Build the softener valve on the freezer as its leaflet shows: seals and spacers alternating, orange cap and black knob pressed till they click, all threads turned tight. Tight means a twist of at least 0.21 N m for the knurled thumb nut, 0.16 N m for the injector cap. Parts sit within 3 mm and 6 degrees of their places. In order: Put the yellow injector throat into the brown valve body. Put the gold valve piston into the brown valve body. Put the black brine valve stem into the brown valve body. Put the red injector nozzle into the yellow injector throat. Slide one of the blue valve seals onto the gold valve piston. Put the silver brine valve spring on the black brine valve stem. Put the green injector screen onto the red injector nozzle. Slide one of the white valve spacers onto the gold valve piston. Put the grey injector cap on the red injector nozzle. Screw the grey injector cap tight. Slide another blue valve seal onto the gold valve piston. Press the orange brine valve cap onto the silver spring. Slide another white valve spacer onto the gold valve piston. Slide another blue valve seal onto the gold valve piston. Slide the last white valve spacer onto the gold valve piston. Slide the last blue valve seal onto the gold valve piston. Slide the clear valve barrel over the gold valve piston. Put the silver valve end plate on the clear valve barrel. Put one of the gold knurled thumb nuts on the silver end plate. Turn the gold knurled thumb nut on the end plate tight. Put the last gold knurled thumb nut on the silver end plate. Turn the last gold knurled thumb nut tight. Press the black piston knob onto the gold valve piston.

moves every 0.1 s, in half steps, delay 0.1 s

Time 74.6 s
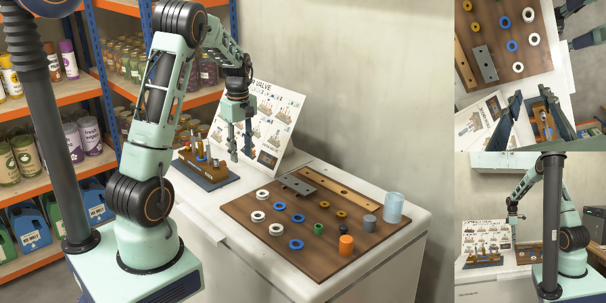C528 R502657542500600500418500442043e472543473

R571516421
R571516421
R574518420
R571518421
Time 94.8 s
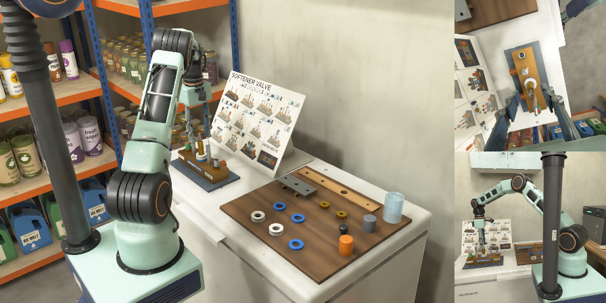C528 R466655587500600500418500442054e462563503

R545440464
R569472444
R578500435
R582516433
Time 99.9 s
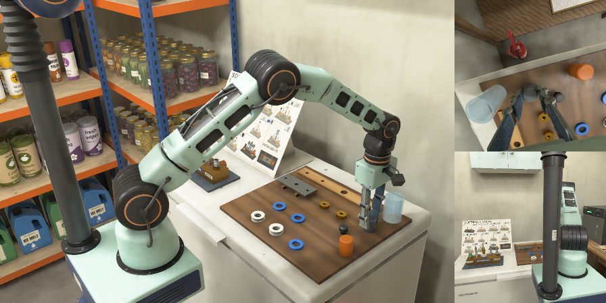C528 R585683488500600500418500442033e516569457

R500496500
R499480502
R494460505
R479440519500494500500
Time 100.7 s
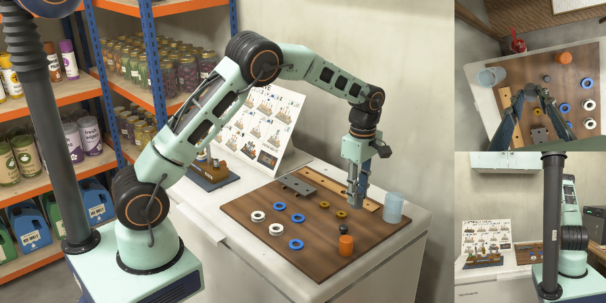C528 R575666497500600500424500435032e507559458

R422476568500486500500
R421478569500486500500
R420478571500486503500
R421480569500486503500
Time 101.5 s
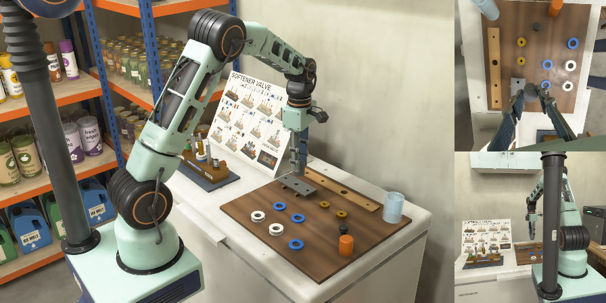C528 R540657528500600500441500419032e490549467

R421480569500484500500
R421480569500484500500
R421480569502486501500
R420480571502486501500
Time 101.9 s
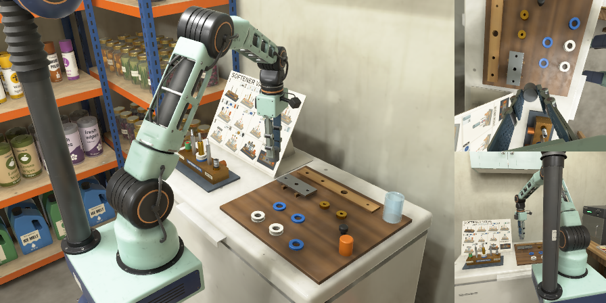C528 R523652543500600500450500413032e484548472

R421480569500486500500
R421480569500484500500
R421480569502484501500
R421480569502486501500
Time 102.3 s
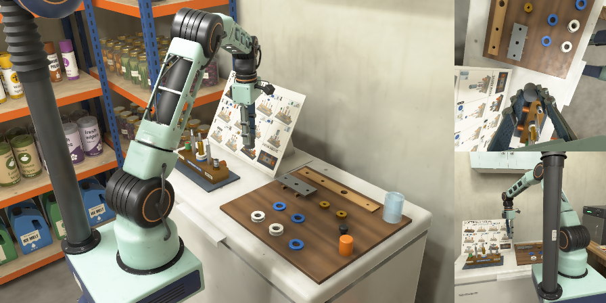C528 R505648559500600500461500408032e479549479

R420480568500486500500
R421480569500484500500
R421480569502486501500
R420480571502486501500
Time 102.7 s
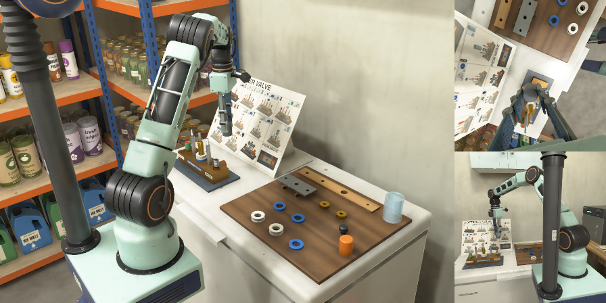C528 R488643574500600500471500404032e475554489

R421480569500484500500
R421482569500484500500
R420482571502486501500
R421488569503486500500
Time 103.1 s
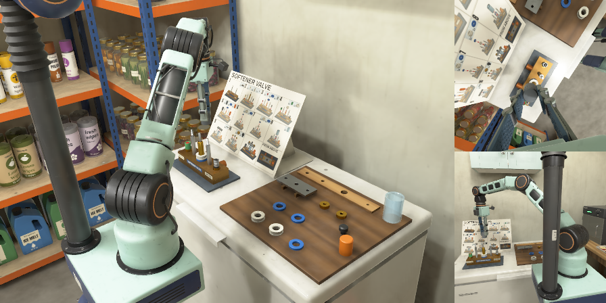C528 R470638590500600499483499402032e468563501

R424502569503486500500
R433534560500484500500
R450566546500484500500
R474586526502486501500
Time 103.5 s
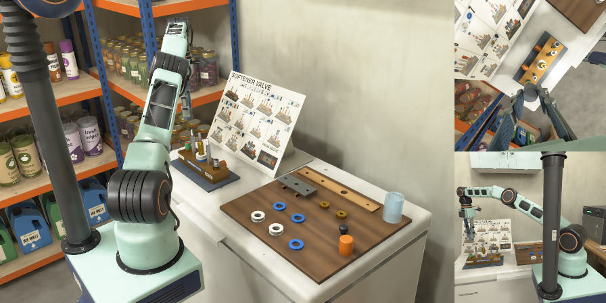C528 R454642604500600499494499400032e456581516

R490590510502488501500
R502572501503492500500
R503550500
R500522500
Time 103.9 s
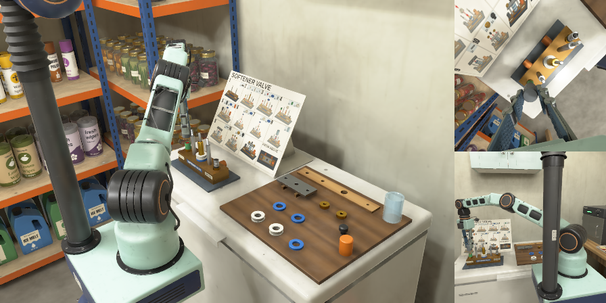C528 R452659606500600500502500400032e456586519

hold
hold
hold
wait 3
R501514498
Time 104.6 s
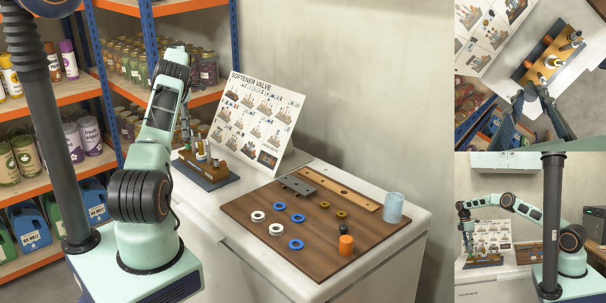C528 R452661606500600501502501400032e456586518

R501524498
R500526500
R500520500
R500524500
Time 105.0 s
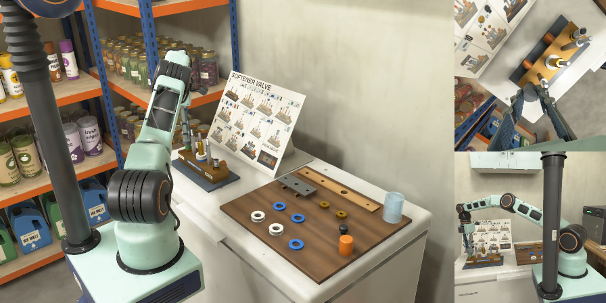C528 R452666606500600500502500400032e457587519

R500530500
R500526500
R500518500
hold
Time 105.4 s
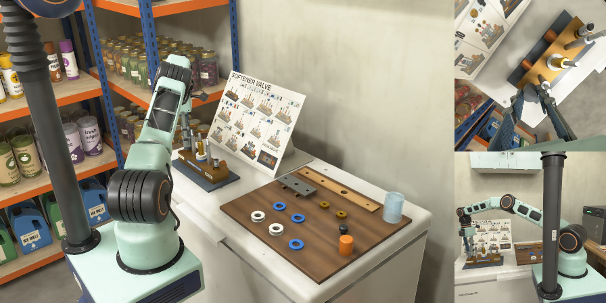C528 R452671606500600500502500400032e457588519

hold
hold
R500502500500542500500
R500502500500586500500
R500502500498600499500
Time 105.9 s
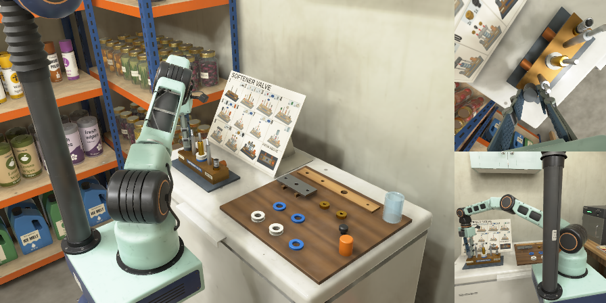C528 R452672606500600501489501401032e457588519

R500502500498602499500
R501502498500602500500
R501502498500604500500
R501502498500602500500
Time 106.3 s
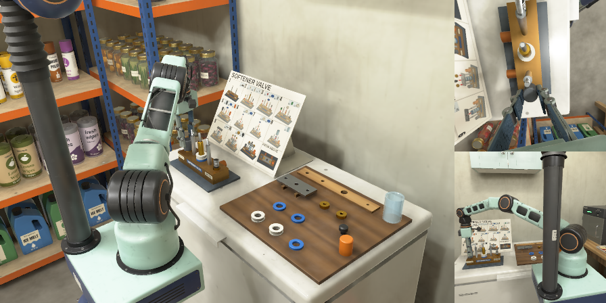C528 R452672606500600500423500437032e454588519

R501502498500602500500
R501502498497602500500
R501502498497594500500
R501502498500560500500
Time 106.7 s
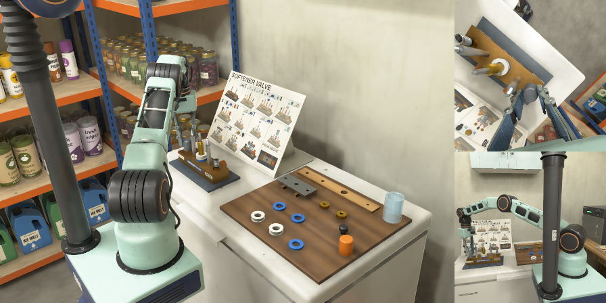C528 R452672606500600500400500509032e451587519

R501502498500520500500
hold
hold
R501502498500498500510
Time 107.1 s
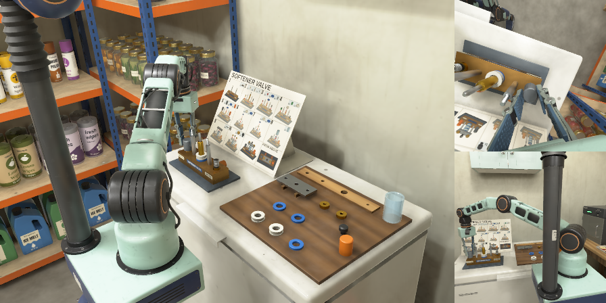C528 R452672606500600500407500536032e450587519

hold
hold
hold
R497498500500476500500
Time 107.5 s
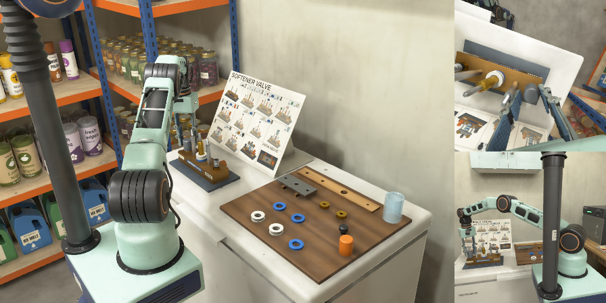C528 R453672606500600500407500536042e451587519

R499500502500436500500
R500500500500406500500
R500500500500400500500
R500500500500398500500
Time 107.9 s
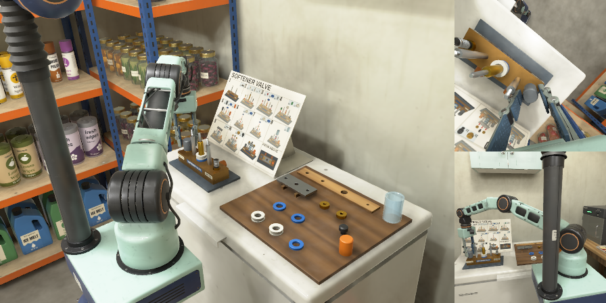C528 R452672606500600500400500494042e452587519

R500500500500398500500
R500500500500398500500
R500500500500398500500
R500500500500398500500
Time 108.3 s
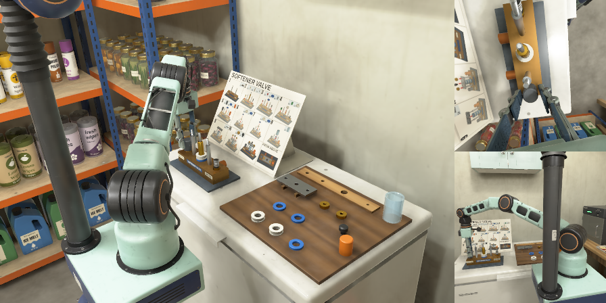C528 R452672606500600500433500426042e455588519

R500500500500398500500
R500500500500420500500
R500502500500464500500
hold
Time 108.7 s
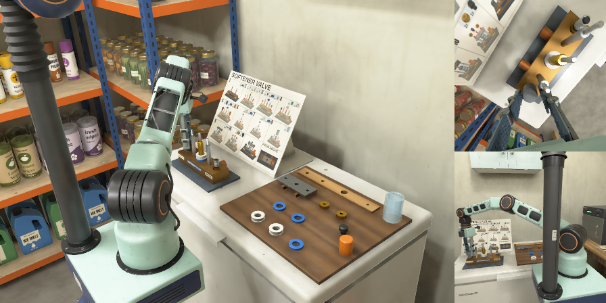C528 R452672606500600500498500400042e457589519

R500500500500500500500
hold
hold
R500500500500500500460
R500500500500500500460
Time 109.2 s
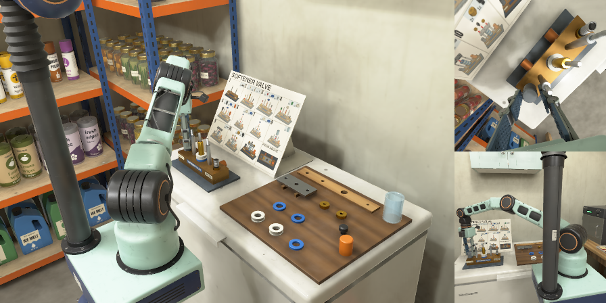C528 R452672606500600500502500400042e457589519

R500500500500500500460
hold
hold
hold
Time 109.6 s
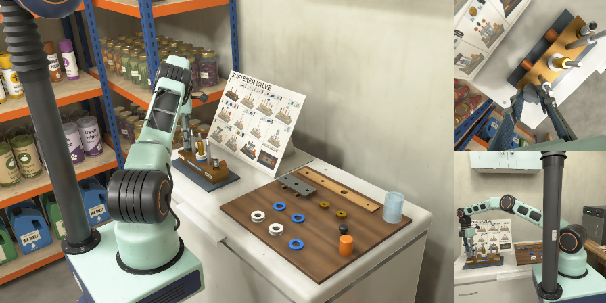C528 R452672606500600500502500400033e457589519

R500500500500524500500
R500500500500566500500
R500500500500594500500
R500500500500600500500
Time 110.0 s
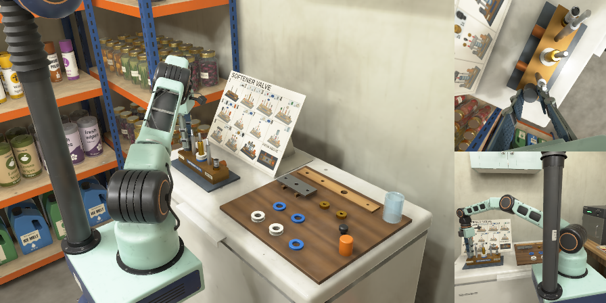C528 R452672606500600500470500405032e456589519

R500500500500600500500
R500500500500602500500
R500500500500602500500
R500500500500602500500
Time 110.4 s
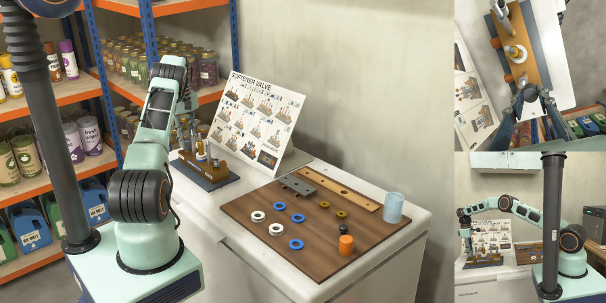C528 R452672606500600500412500453032e454588519

R500500500500602500500
R500500500500602500500
R500500500500580500500
R500500500500538500500
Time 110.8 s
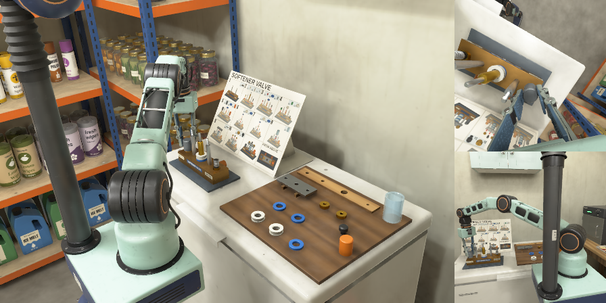C528 R452672606500600500404500527032e451587519

hold
hold
R502500501500498500510
R502500501500500500509
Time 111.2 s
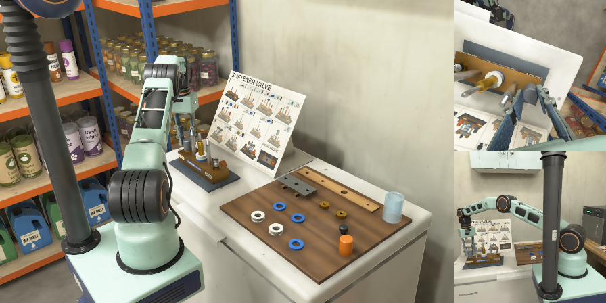C528 R452672606500600500407500536032e450587519

R500500500500500500500
hold
R500500500500492500500
R500500500500456500500
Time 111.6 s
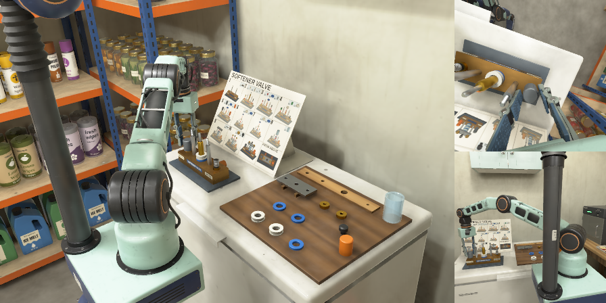C528 R452672606500600500406500535042e450587520

R500500500500418500500
R500500500500402500500
R500500500500398500500
R500500500500398500500
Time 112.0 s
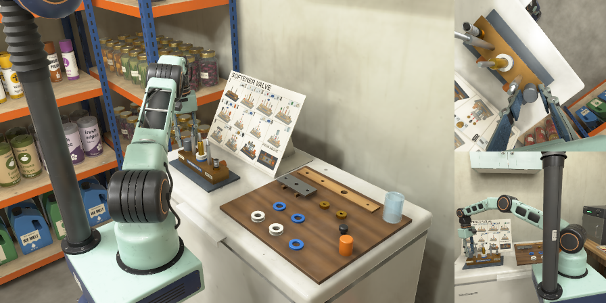C528 R452672606500600500403500475042e452588519

R500500500500398500500
R501500498500398500500
R500500500500398500500
R500500500500398500500
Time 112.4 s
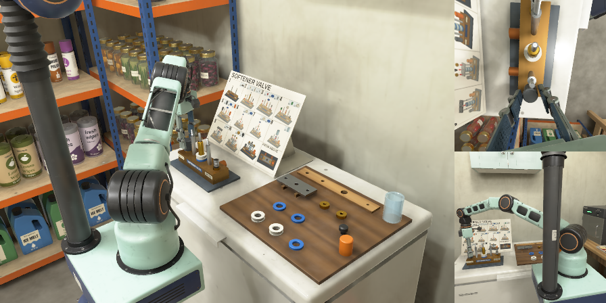C528 R452672606500600500449500414042e455588519

R500502500500406500500
R498500499500442500500
R498500499500480500500
hold
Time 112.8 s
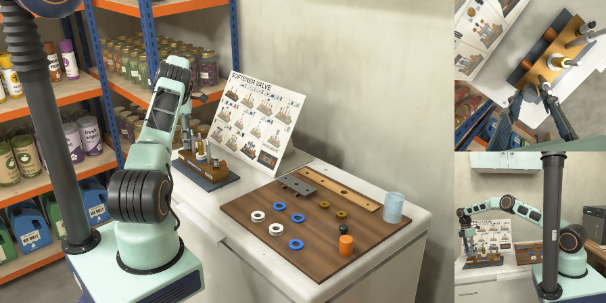C528 R452672606500600500502500400042e457589519

hold
R500500500500500500460
R500500500500500500460
R500500500500500500460
R500500500500500500465
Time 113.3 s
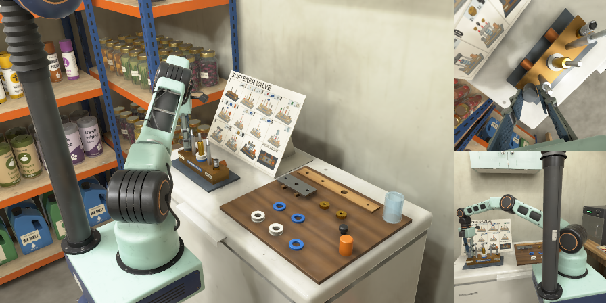C528 R452672606500600500502500400033e457588519

hold
hold
R501500498499524502500
R501500498499566502500
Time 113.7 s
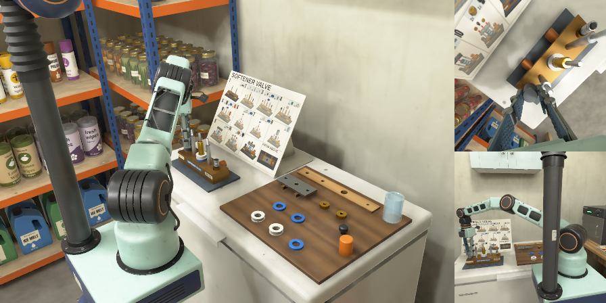C528 R452672606500600501500501400032e457588519

R501500498498594499500
R501500498498600499500
R501500498498602499500
R501500498498602499500
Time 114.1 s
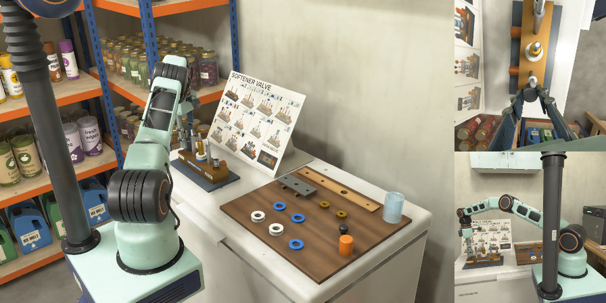C528 R452672606500600501436500423032e455588519

R501500498498602499500
R501500498498602499500
R501500498498602499500
R501500498500602500500
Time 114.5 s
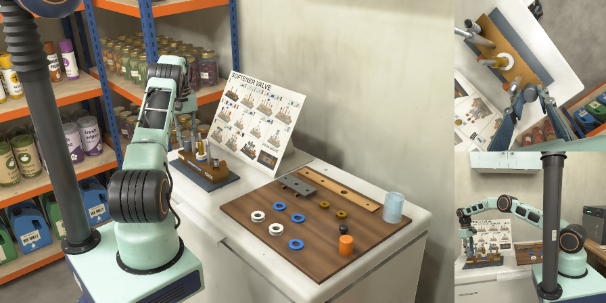C528 R452672606500600500400500490032e452587519

R501500498500578500500
R501500498499536502500
R501500498499510502500
hold
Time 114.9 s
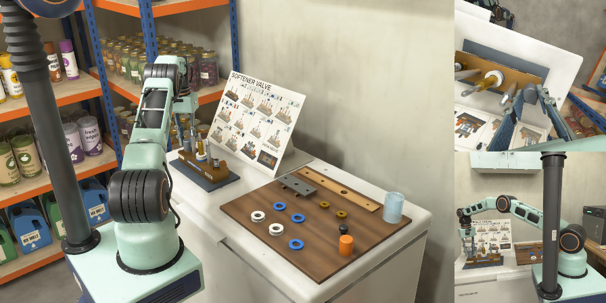C528 R452672606500600500407500536032e450587519

hold
R501500498500498500510
hold
hold
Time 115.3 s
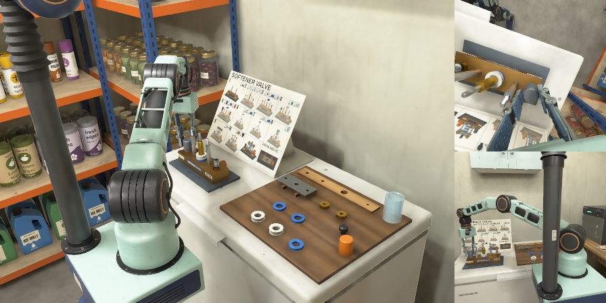C528 R452672606500600500407500536040e450587519

hold
R499500502500476500500
R499500502500436500500
R498500499500408500500
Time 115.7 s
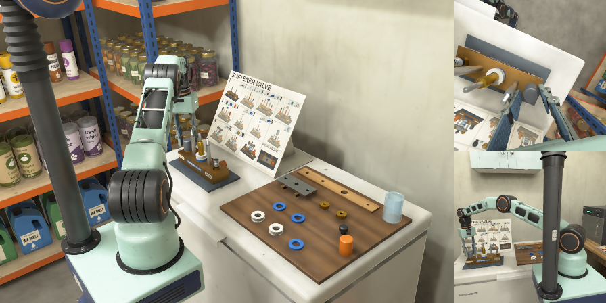C528 R452672606500600500402500522042e450587519

R500500500500400500500
R502500501500398500500
R500500500500396500500
R500500500500398500500
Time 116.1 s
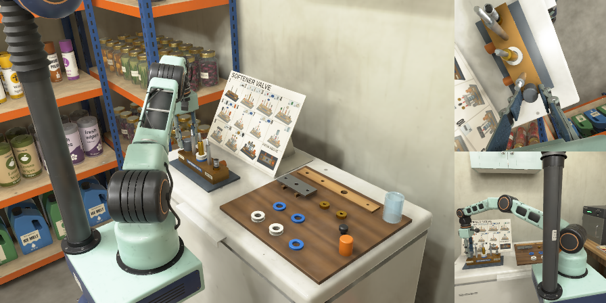C528 R452672606500600500415500448042e453588519

R500500500500398500500
R500500500500398500500
R501500498500398500500
R501500498500422500500
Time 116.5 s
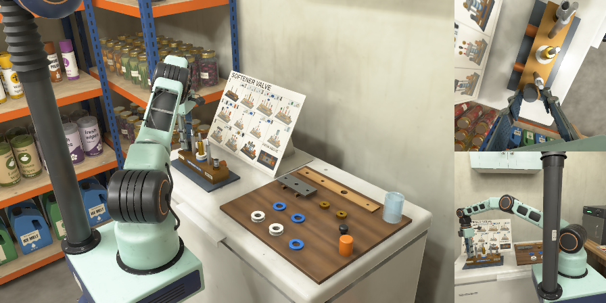C528 R452672606500600500476500403042e456588519

R500502500500464500500
hold
R500500500500500500500
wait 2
R500500500500500500460
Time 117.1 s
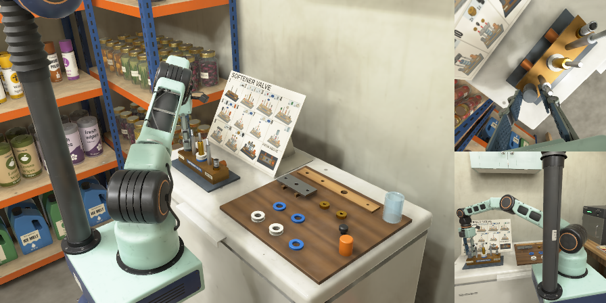C528 R452672606500600500502500400042e457589519

R500500500500500500460
R500500500500500500460
hold
hold
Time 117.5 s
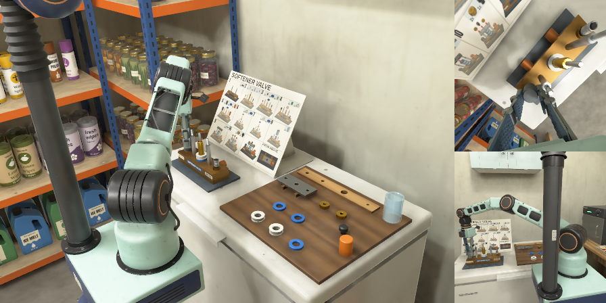C528 R452672606500600500502500400032e457589519

hold
R498500499500524500500
R500500500500566500500
R500500500500594500500
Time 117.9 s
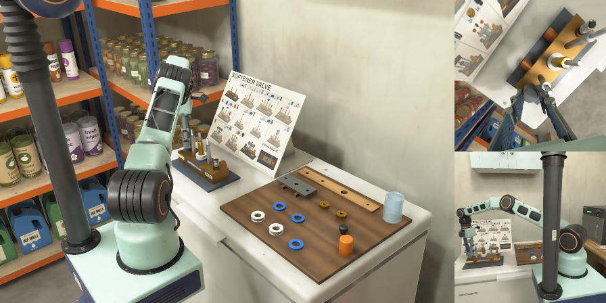C528 R452672606500600500495500400032e457588519

R500500500500600500500
R500500500500600500500
R500500500500600500500
R500500500500602500500
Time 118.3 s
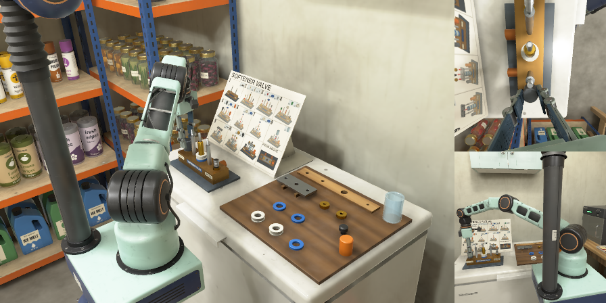C528 R452672606500600500429500430032e454588519

R500500500500602500500
R500500500500602500500
R500500500500602500500
R502500501500580500500
